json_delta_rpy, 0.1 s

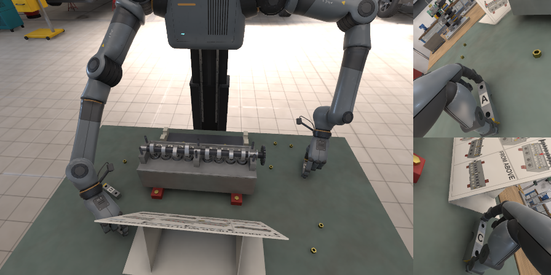R 650 -260 15, 20 -9 -98, 55 83 3, 52, tips 16 0 124, 28 93 125, 6 44 67, -13 40 59. L 341 443 13, 0 0 -100, -99 17 0, 52, tips 16 -1 124, 28 -94 125, 6 -44 68, -13 -40 60. Base. Camera 912 87 704, -72 -8 -69, -9 100 -2

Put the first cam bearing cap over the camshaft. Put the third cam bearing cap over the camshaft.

{"right": {"position": {"x": -0.9, "y": -2.9, "z": 12.9}, "grip": 0.39, "ring": {"ring_x": 0.0, "ring_y": 0.6, "ring_z": -1.1}}, "left": {"position": {"x": 0.7, "y": -1.4, "z": 13.9}, "rotation": {"roll": 0.0, "pitch": 0.0, "yaw": 0.6}, "grip": 0.38, "thumb": {"thumb_x": -0.1, "thumb_y": 1.1, "thumb_z": 0.0}, "index": {"index_x": 0.0, "index_y": -1.0, "index_z": 0.0}, "middle": {"middle_x": 0.0, "middle_y": 0.0, "middle_z": -0.9}, "ring": {"ring_x": 0.0, "ring_y": -0.5, "ring_z": -0.9}}}
